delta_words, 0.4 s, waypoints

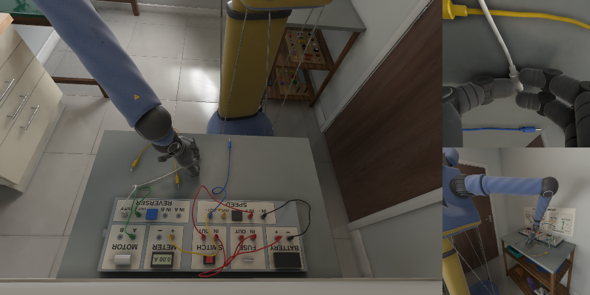R -42 786 408, 29 92 25, -27 -17 95, 1, tips 0 -13 158, 15 12 159, -15 10 158. Base. Camera 793, 7 86 51, 100 -8 0

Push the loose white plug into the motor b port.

R left 2 up 15 near 3 tipaway 0 close 1t500508495i500490496m500497499 B500500500
